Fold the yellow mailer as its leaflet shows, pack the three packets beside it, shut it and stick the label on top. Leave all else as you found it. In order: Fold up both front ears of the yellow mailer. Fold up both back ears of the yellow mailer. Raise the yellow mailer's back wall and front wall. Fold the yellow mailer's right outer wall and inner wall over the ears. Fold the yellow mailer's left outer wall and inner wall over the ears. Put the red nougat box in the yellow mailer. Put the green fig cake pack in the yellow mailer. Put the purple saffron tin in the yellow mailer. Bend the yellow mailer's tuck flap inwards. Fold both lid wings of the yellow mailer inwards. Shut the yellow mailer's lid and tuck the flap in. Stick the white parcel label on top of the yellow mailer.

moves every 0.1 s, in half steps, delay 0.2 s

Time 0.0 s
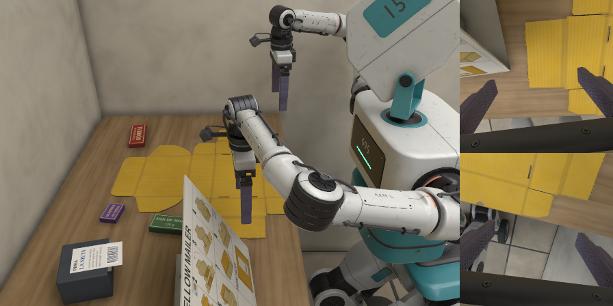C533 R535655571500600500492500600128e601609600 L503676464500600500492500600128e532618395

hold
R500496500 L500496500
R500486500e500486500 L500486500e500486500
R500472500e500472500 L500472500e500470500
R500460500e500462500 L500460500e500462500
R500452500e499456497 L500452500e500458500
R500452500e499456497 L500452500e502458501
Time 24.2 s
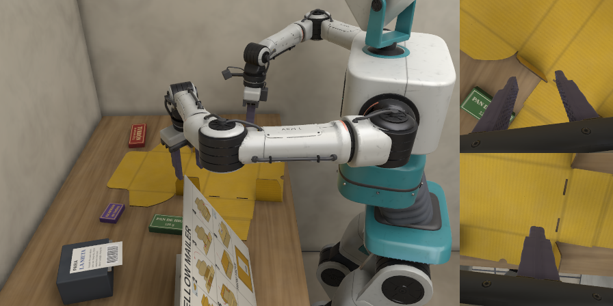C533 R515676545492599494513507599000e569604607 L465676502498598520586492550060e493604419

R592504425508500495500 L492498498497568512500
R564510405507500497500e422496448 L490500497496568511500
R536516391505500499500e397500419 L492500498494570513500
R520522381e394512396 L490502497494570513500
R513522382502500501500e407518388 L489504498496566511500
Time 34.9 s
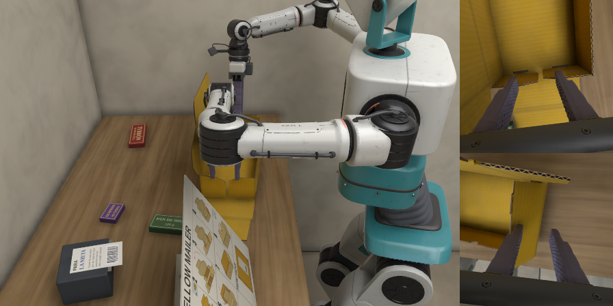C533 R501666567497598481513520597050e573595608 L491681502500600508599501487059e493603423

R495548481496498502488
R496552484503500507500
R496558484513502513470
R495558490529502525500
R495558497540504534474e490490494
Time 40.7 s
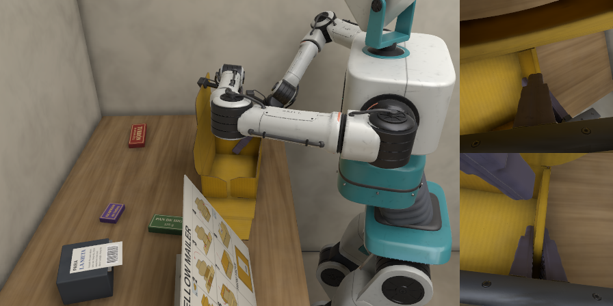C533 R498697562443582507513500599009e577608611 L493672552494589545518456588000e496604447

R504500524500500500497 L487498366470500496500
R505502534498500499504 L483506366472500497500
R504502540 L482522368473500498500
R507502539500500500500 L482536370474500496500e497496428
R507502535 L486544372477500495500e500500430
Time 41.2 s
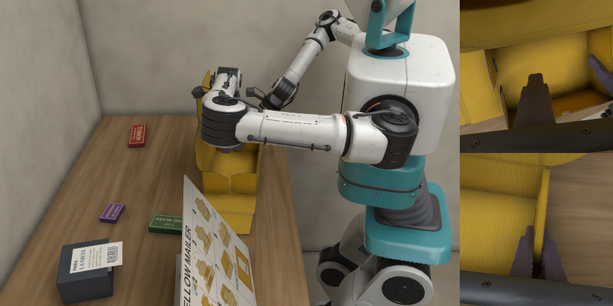C533 R499697568443582506513501599009e581607612 L491673520495597524516477596000e493598431

R504502528e526508507 L489552374479498497500e503508429
R503500523e525510506 L492556378479498497500e506512436
R502502513e512504503 L494554386480498498500
Re502500501 L495550396482498499500
L496542414485500498500
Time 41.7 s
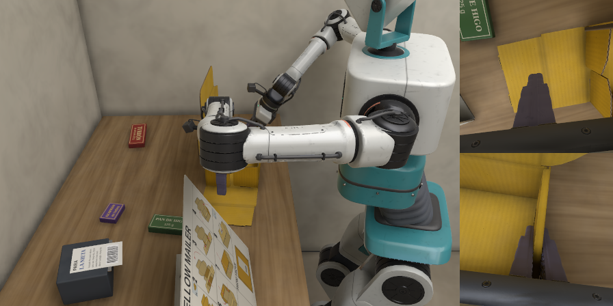C533 R500697576443582507513501599009e590607615 L488688482498600503514497599000e494600408

L499532436489500498500
L499518467
L499506490497500501500
hold
hold
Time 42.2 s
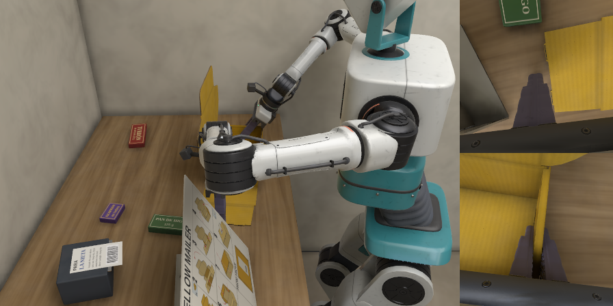C533 R500697576443582507513500599009e589607615 L488695468499600496514504599000e496603401

hold
hold
R501500498
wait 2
L503518502503500499500
L504532505
L505530508
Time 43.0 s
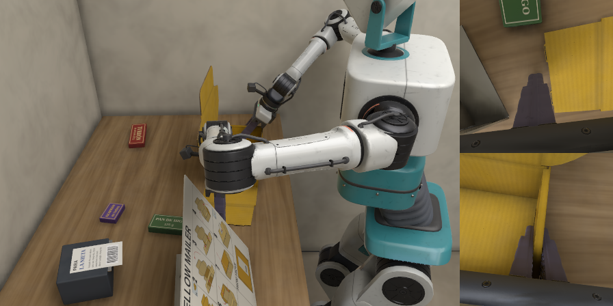C533 R500697576443582507513500599009e589607615 L488696469499600496514504599000e496603401

L503518511497500501500
L503508514
L502500515
L502488513503500499500
R499500497 L501472510505500499500e501484494
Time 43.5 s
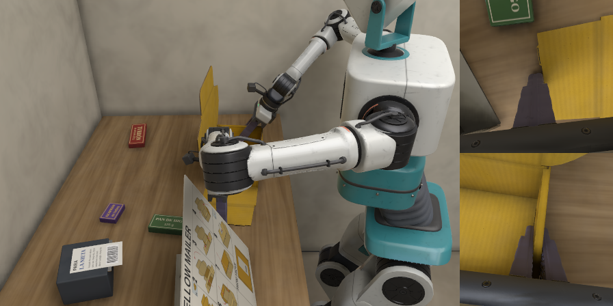C533 R500697576443582507513500599009e589607615 L489701471499600494513506599000e495606405

Re498506499 L504452516508500498500e502474492
L505438526510500499500
L507436539512500500500
L505444538512502500500
L502484501505502499500
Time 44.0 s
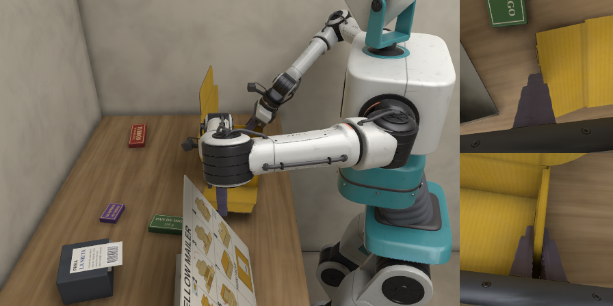C533 R500697576443582507513500599009e590608615 L489690475500600499513501599000e495601404

L496526460496500500500
L494562452490500501500
L495576466490500501500e497526505
L497560489493500500500
L500532507
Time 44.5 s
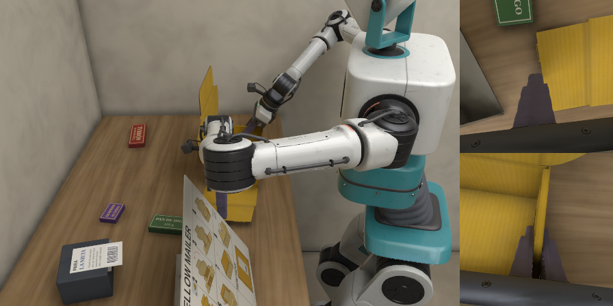C533 R500697575443582507513501599009e590608615 L489694470500600497513503599000e496602401

L503506518
L505484522
L504454528504500500500
L504432535510502499500
L507420546515502498500
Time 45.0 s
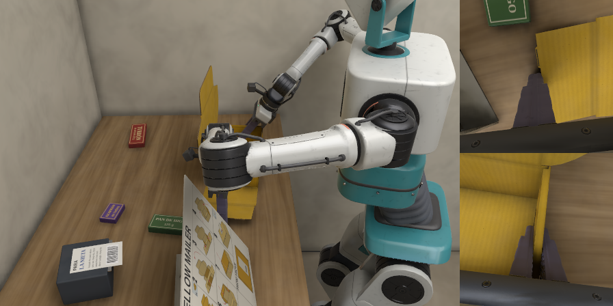C533 R500697576443582507513500599009e590608615 L489696473499600495513505599000e495603406

R500500493 L510416557518500497500e503464499
L511414570521500496500e501466510
L513414583523500497525e499472521
L514424593518500497500e496476542
L514442597513500498540e494478564
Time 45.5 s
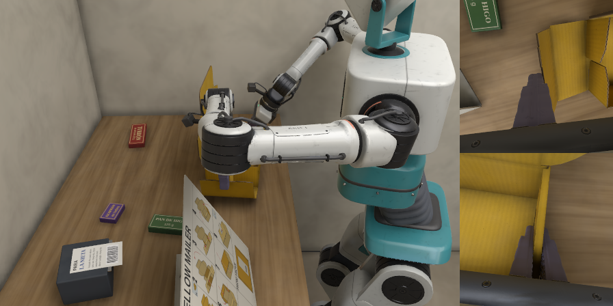C533 R500697576443582507513501599009e590608615 L491673490501599512513488598000e495595408

L514470593510502499540
L512500580510502499540
L509524562508500498540
L506534548507500500528
L505542534
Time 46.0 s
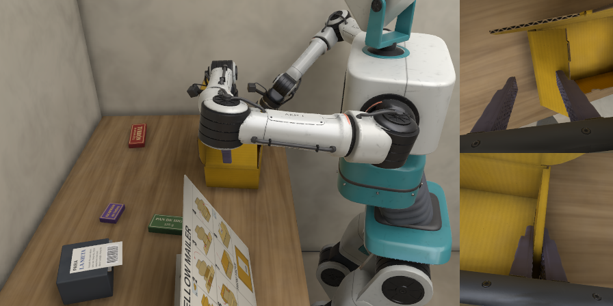C533 R500697575443582507512501599009e590608615 L494667512503598520513480597073e494593422

L503546523504500500488
L503552518500500507500
L501554517493500519470
L502556513480498533500e512488577
L499556506471494543460e523482605
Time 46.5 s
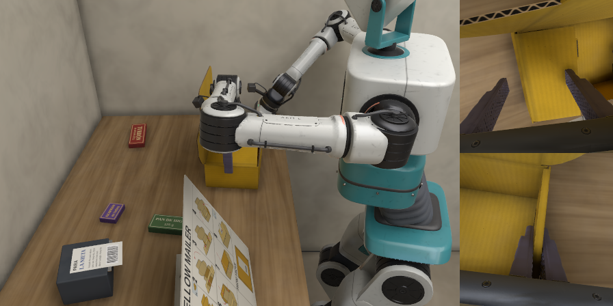C533 R500697575443582507512500599009e590608615 L495681520496598521514480597090e493600432

L492560493471490555500e534490614
L490560485478490559492
L490544482484490553500
L495526485490492540463e532526564
L496512491497496521500e514522527
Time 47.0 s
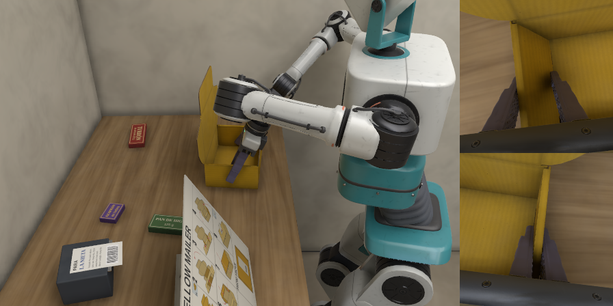C533 R500697575443582507513500599009e590608615 L494694519454589499510507599045e500598456

L499514495500498507500
L498516499502500501500
L497516498501500498500
L496516495501502498500
L495514492501502498500
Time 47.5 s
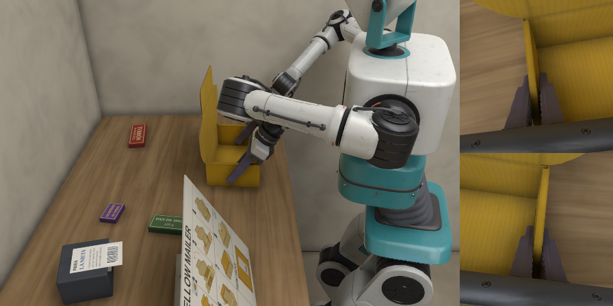C533 R500697577443582507512500599009e590608615 L493695517442582504511502599010e501600459

L497514493501502498500
L499510495503504499497
hold
L501510498
hold
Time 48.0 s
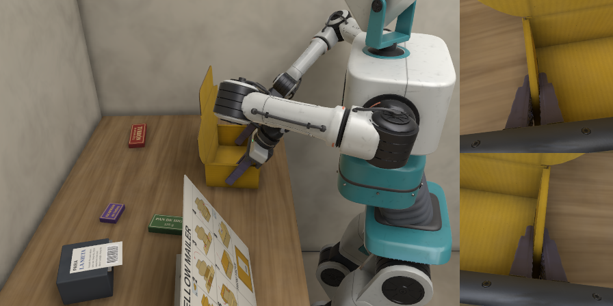C533 R501697576443582507513500599009e590608615 L493695516443582508513500599009e500600456

hold
hold
hold
R498502496500500500525
hold
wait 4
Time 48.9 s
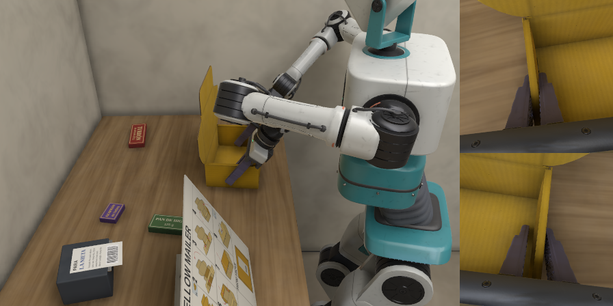C533 R500697575443582507512500599034e589608615 L493695516443582508513499599009e500600456

R512480500500500500506
R536440498
R554410495500502500500
R562396493
R531418472499500497460e527470502
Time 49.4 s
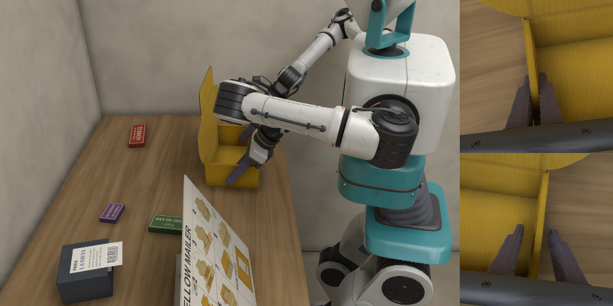C533 R507685575443582507513500599040e599605616 L493695516443582508513499599009e500600456

R471462440499496497500e427468493
R427494416498496496500e366474482
R416504407495496497500e359482466
R419502402490496494500
R424500398483496490500
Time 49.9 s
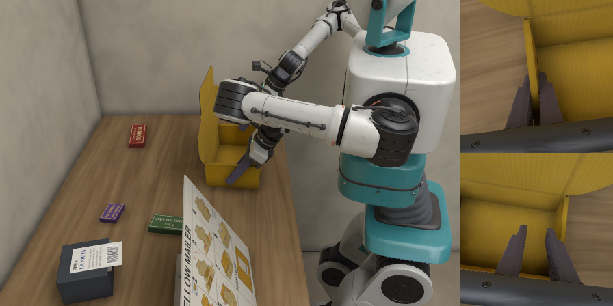C533 R500674558444583505511502599008e581598612 L493695516443582508513499599009e500600456

R442502395472494481500
R470504395455494470500
R493500403447492464500
R509500415447484464500
R509506431460482473500
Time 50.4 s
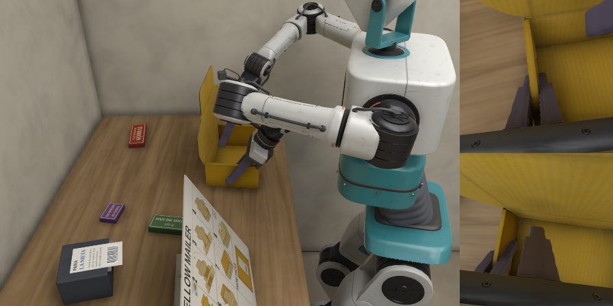C533 R488675532462590479510526596000e562598602 L493695516443582508513499599009e500600456

R497518451480486486500
R493526470493492496500
R495526490
R499524506 L499510497500502500504
R499522509
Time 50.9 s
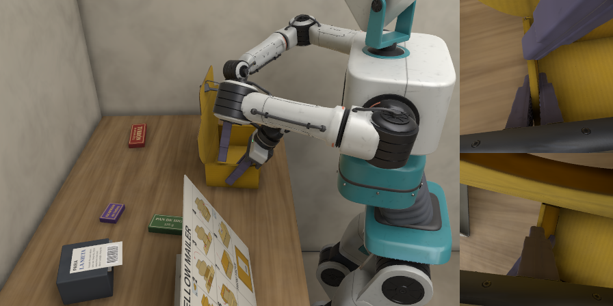C533 R488679517482587455506547588000e555606597 L493695516443582508513499599009e500600456

R501530510503500499500
R502536508 L498506499500500500500
R502538508
R502542508 L497500501
R502544508
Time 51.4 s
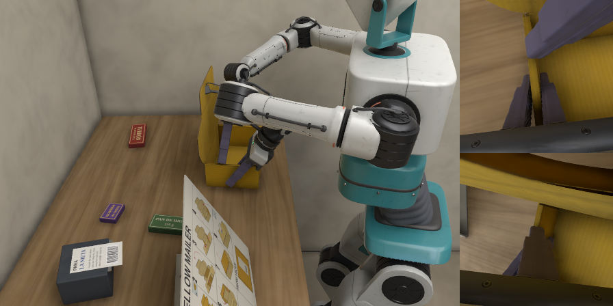C533 R488680518481586453505548587000e556608598 L493696516443582508514499599013e499601456

hold
hold
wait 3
L493504500
hold
hold
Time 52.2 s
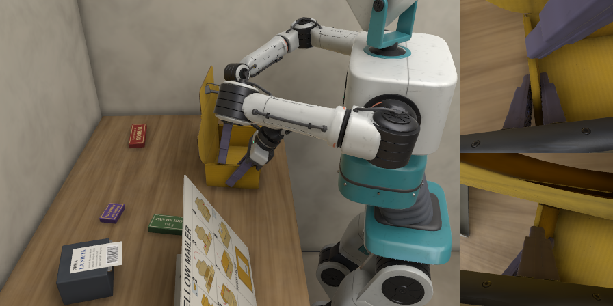C533 R488680518481586452504549587000e556609598 L493696516443582509514499599013e499601456

hold
R501516505e491486495 L496504500500500500521
R503484507 L500496500500500500527
R510448522 L521460496e501472498
R515414544504502505540 L545420495e506444501
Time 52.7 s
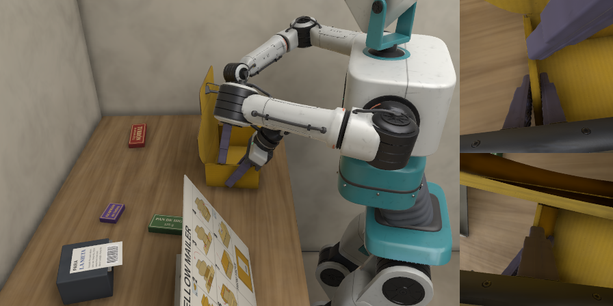C533 R488679519482587454506547588000e556606598 L492696516443582508514499599013e499601455

R519412561513510513540 L559400491498500499500e511436502
R513418568525518524540 L559400484e510438495
R509414571532522529540 L534424448498502496500e495448457
R510410572535524528540 L509452412496504491500e478462409
R510410572536524526540e543456510 L496462395497506482500e476464369
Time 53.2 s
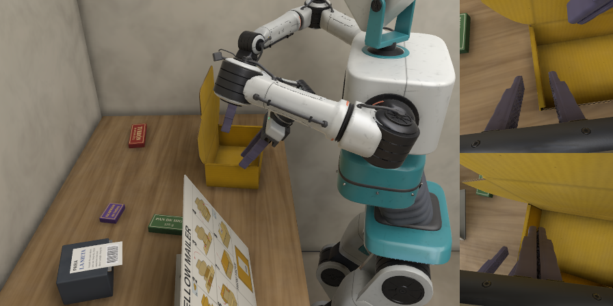C533 R492658533466589469508536593012e567594605 L505674513444582509514499599040e501588454

R510412572534524525535e538464507 L496464390494508475500
R511418567533522522500e527460498 L501464391493508470500
R510426560532518517500e519460492 L501464391494508468500
R509442547525516513500 L499464390493508470500
R507458535518512509500 L499464390490506473500
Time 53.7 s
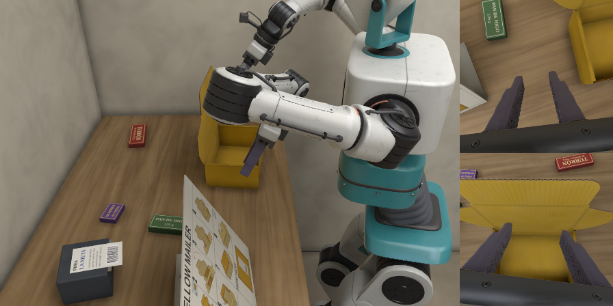C533 R495632554441580509525507597076e580579607 L505662480465593509522499598040e499579408

R505478519510506503500 L499462390493506477500
R501494505 L496462390494506482500
L496466397494506487500
L496470409495506492500
L494476429496504495500
